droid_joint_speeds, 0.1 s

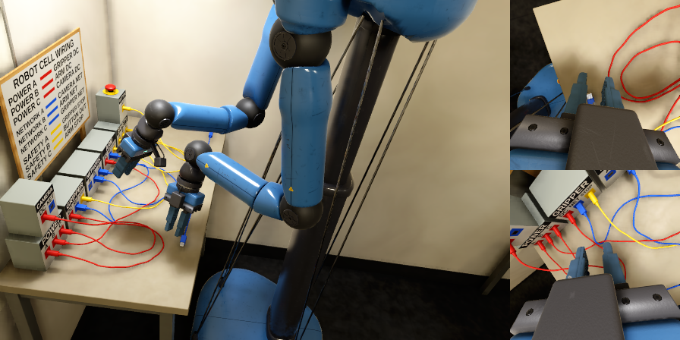R joints -42 8 100 -17 -86 68, 482 61 1019, 47 4 -88, -41 -88 -25, 24. L joints -34 -21 114 -24 -96 96, 306 171 930, 18 37 -91, 90 -44 0, 24. Torso joints 842. Base. Camera 161 927 1711, -5 -81 -58, -99 -5 15

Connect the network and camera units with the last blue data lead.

[0.24, -0.43, 0.44, -0.11, -0.14, 0.12, 0.74, -0.15, 0.09, -0.08, 0.05, -0.13, 0.33, 0.74, 0.000, 0.000, 0.000, 0.00]
